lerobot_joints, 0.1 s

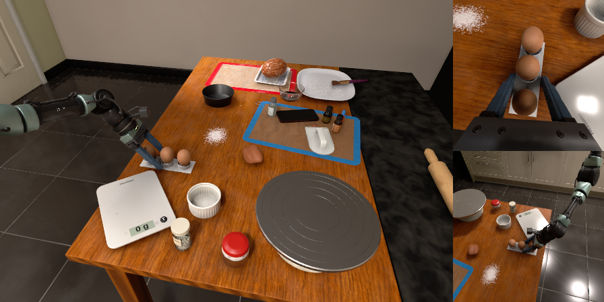R joints -46 35 31 44 -54 -62 -104, 576 161 20, 46 -37 -81, -64 -77 -1, 53. Torso joints 677. Camera 399 -504 606, 41 65 -64, 85 -53 0
{"j1.pos": -45.6, "j2.pos": 35.3, "j3.pos": 31.5, "j4.pos": 44.3, "j5.pos": -53.9, "j6.pos": -62.5, "j7.pos": -103.7, "grip.pos": 66, "t1.pos": 677.2}

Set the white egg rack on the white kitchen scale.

{"j1.pos": -43.9, "j2.pos": 36.5, "j3.pos": 31.1, "j4.pos": 41.7, "j5.pos": -54.5, "j6.pos": -61.4, "j7.pos": -104.3, "grip.pos": 66, "t1.pos": 677.2}
